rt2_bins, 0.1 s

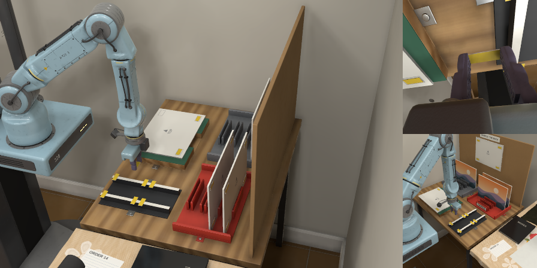R 419 83 69, 0 0 -100, 0 -100 0, 33. Base. Camera 1090 -1111 1181, -27 75 -60, 95 31 -4

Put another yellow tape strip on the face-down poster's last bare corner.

0 126 147 128 128 128 128 150 128 128 128
